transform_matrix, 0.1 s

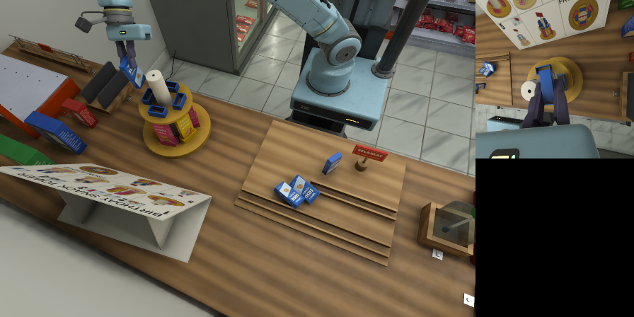R 511 -472 1131, 58 21 -79, 15 -98 -15, 14. Base. Camera 887 39 1604, -42 -25 -87, -40 92 -7
matrix: 0.800 0.146 0.582 0.511 0.027 -0.978 0.208 -0.472 0.599 -0.151 -0.786 1.131; gripper: 0.014
base: 0.000 0.000 0.000

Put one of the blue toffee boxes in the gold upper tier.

matrix: 0.805 0.162 0.571 0.508 0.041 -0.975 0.218 -0.472 0.592 -0.152 -0.791 1.102; gripper: 0.000
